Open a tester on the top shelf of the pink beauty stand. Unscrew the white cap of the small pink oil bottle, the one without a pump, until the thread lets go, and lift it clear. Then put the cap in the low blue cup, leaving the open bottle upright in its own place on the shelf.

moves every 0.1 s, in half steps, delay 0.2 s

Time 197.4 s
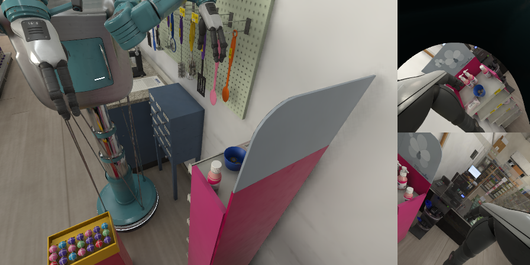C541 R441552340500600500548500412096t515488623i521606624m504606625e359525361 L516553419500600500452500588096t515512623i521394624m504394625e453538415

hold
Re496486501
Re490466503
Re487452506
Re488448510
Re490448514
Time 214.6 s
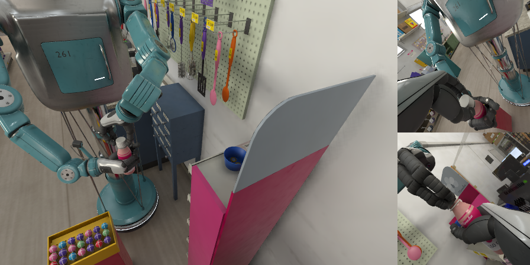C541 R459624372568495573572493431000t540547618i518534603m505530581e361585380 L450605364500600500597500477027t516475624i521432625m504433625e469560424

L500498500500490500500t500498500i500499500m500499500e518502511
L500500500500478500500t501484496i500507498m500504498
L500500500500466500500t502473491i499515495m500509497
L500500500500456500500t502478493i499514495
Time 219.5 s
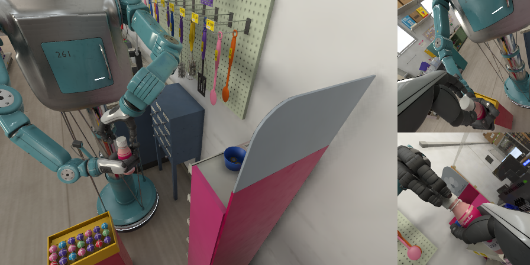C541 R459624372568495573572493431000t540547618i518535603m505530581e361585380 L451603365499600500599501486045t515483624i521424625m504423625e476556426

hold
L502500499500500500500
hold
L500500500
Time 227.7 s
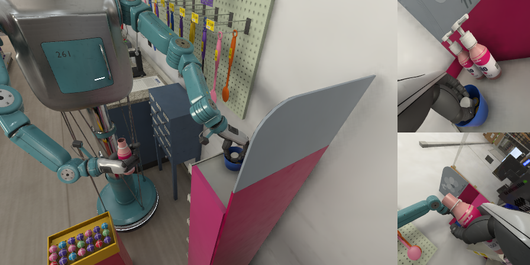C541 R459624372568495573572493431000t540547618i518535603m505530581e361585380 L545629373512599500401512505025t515476624i521437625m504435626e491564442

Lt500503500i500497500m500497500
hold
hold
Lm500498500
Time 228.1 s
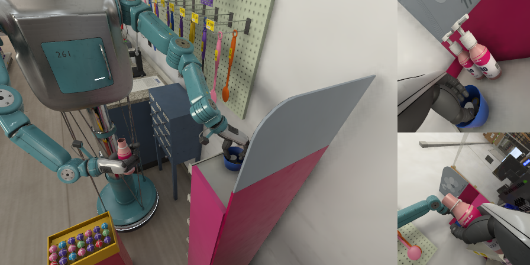C541 R459624372568495573572493431000t540547618i518535603m505530581e361585380 L545629373512599500401512505029t515477624i521433625m504433626e491564442

L498498501t500502500
L500488500t500503500e507488504
L500472500e515480508
L498446501t501500500i500498500m500498500
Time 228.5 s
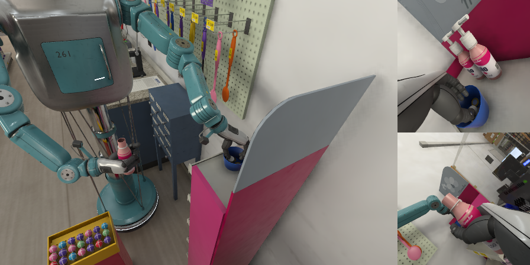C541 R459624372568495573572493431000t540547618i518535603m505530581e361585380 L545628373512599500401512505031t515478624i521433625m504432626e491564442

L491426497500502500500t500498500i500497500
L469420488500508500500t500497500
L442428480500514500500
L413446470501518502500
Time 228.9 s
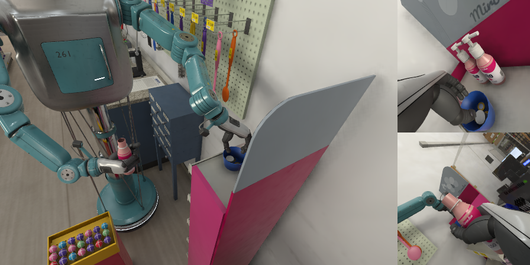C541 R459624372568495573572493431000t540547618i518535603m505530581e361585380 L544616373513599499401513506034t515479624i521430625m504429626e497557446

L395462465501522502500e500484494
L388470463501526502500e497484489
L386472468501530502500
L384476475500534500500
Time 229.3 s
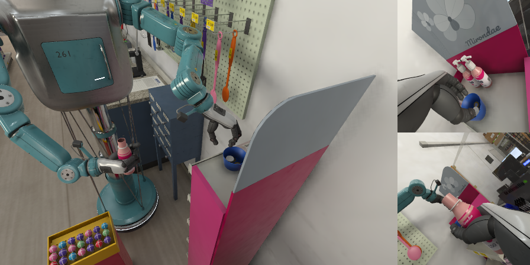C541 R459624372568495573572493431000t540547618i518535603m505530581e361585380 L528606367512599498402512518033t515477624i521430625m504429626e498554446

L383476481500538500500
L382482490502542501500
L380484499502548501500e502490499
L380486505501552502500
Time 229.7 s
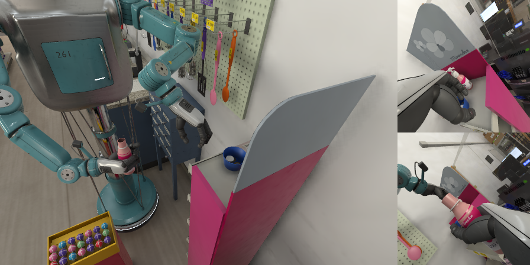C541 R459624372568495573572493431000t540547618i518535603m505530581e361585379 L500600361511599494412512545033t515477624i521430625m504429626e497553444

L381488509501554502500
L380490511501554502500
L380490511501554502500
L388498509502552501500e493498490
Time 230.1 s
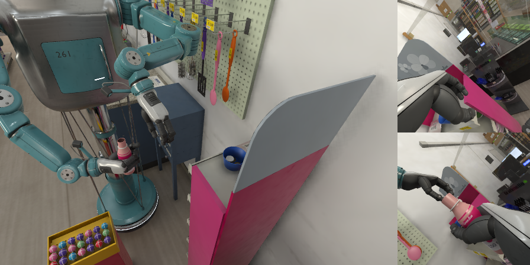C541 R459624372568495573572493431000t540547618i518535603m505530581e361585379 L474597362508599492435512575033t515477624i521430625m504429626e497552444

L402510507502546501500e490500486
L437528505501530502500
L471544502501514502500
L492544500
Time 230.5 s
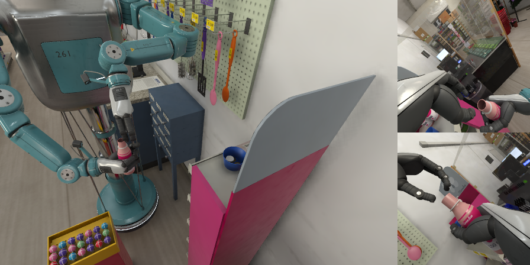C541 R459624372568495573573493431000t540547618i518535603m505530581e361585380 L452598363504599490465511593033t515477624i521430625m504429626e495553442

L500532500
L500518500
hold
hold
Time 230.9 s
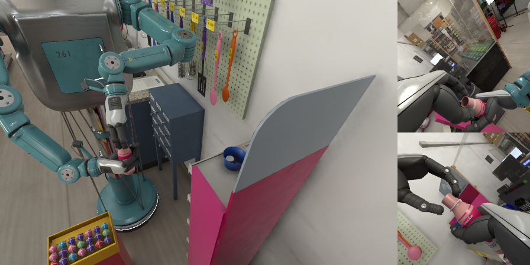C541 R459624372568495573572493431000t540547618i518535603m505530581e361585380 L450606364504599490468510594033t515477624i521430625m504429626e494557442

hold
Lt500496500i500503500m500506499
hold
Li500503501m500506500
Lt500497500i500503500m500505500
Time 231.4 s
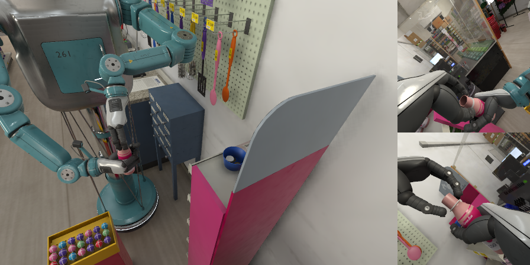C541 R459624372568495573572493431000t540547618i518535603m505530581e361585380 L450606364504599490468510594028t515475624i521431625m504432625e494557442

Lt500497500i500504500m500505500
Lt500497500i500505500m500505500
Lt500497500i500504500m500502500
Lt500501500i500505500m501499500
